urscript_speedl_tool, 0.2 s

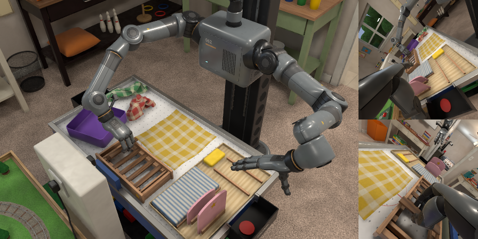R -259 993 904, 1 100 0, 77 -1 -64, 16, tips 17 32 123, 25 65 125, 6 63 124, -14 62 121. L 236 872 618, -14 98 -15, 82 3 -58, 96, tips 16 26 116, 33 -140 100, 6 -153 101, -22 -147 95. Base. Camera 1070, -3 69 72, 100 4 0

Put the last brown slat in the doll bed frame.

speedl(in_tool([-0.049, -0.055, 0.030, 0.00, 0.00, 0.00]), a=5) # right
rq_move(254) # right
set_thumb([0.000, 0.000, 0.000]) # right
set_index([0.000, 0.000, 0.000]) # right
set_middle([0.000, 0.000, 0.000]) # right
set_ring([0.000, 0.000, 0.000]) # right
speedl(in_tool([0.000, 0.000, 0.000, 0.00, 0.00, 0.00]), a=5) # left
rq_move(0) # left
set_thumb([0.000, 0.000, 0.000]) # left
set_index([0.000, 0.000, 0.000]) # left
set_middle([0.000, 0.000, 0.000]) # left
set_ring([0.000, 0.000, 0.000]) # left
set_base([0.000, 0.000, 0.00])
